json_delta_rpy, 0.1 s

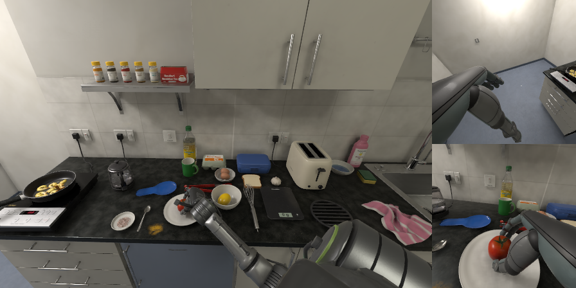R 690 -400 957, 55 16 -82, 58 -78 23, 60, tips 17 14 148, 29 91 149, 8 92 149, -12 50 70, -26 49 64. L 436 415 1477, 29 -25 -92, -68 -73 -1, 114, tips 18 13 147, 25 -124 148, 5 -124 149, -15 -125 145, -33 -123 122. Camera 120 -62 1632, 64 -61 -47, -69 -73 0

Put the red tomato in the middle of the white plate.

{"right": {"position": {"x": -0.3, "y": -0.4, "z": -0.5}, "grip": 0.39}}
